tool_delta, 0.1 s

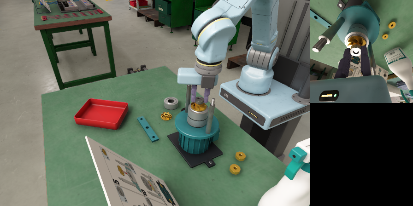R 134 343 499, 0 100 1, 99 0 -14, 23. Camera 1364, -1 58 81, 100 2 0

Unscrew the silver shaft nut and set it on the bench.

R504500500499500446477
